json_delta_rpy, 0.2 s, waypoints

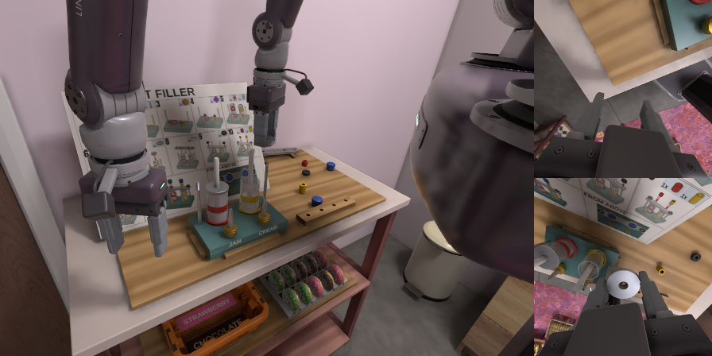R 458 -165 203, 0 -1 -100, 14 -99 1, 48. L 463 191 133, 1 0 -100, -87 -50 -1, 57. Base. Camera 148 371 438, 42 -76 -49, -85 -52 7

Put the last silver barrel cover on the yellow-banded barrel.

{"right": {"position": {"x": -6.2, "y": 44.6, "z": 24.6}, "rotation": {"roll": 0.2, "pitch": 0.2, "yaw": 1.0}, "grip": 0.44}, "left": {"position": {"x": 0.0, "y": -0.1, "z": 0.0}}, "base": {"forward": -0.1, "left": 0.1, "turn_left": 0.0}}
